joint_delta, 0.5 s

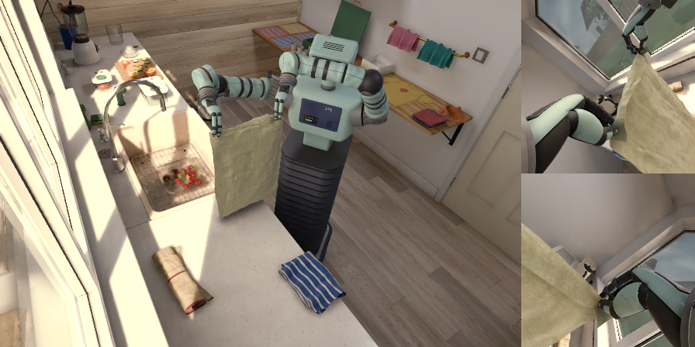R joints 91 64 -46 68 121 -73 6, 621 -236 1384, 37 22 -90, 68 59 42, 0, tips 14 37 103, 19 47 105, 3 44 104. L joints 139 27 -81 82 126 -118 132, 426 -89 1384, 24 5 -97, -95 -18 -24, 0, tips 14 -37 103, 17 -49 106, 4 -44 104. Torso joints 336. Base. Camera 1442 237 2063, -70 -26 -67, -39 92 6

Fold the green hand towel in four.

R500500500499500500499500t501515493i498488495m501497499 L500500500501500500500500t501487494i499515494m500504498 B500500500
